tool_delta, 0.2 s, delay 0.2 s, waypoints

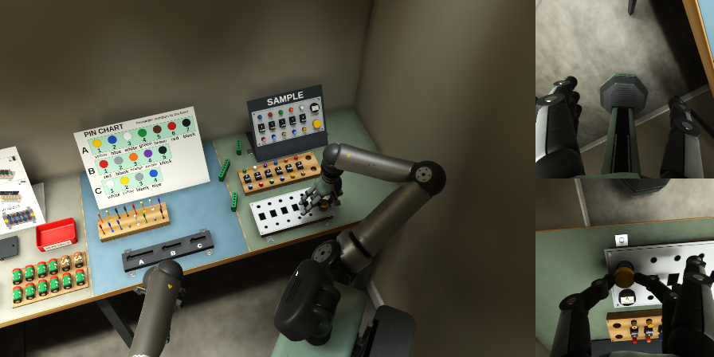R 201 1462 976, -4 100 0, -95 -3 -31, 25, tips 0 -22 144, 23 89 140, 0 20 146, -23 80 145. L -290 1438 555, 0 100 0, 38 0 93, 126, tips 0 76 145, 23 -74 147, 0 -74 147, -23 -74 147. Base. Camera 2385, 0 80 59, 100 0 0

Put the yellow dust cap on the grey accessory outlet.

R500502506500500500485t500514495i500501499m500478491r500500500 L500501500500500500500 B500500500
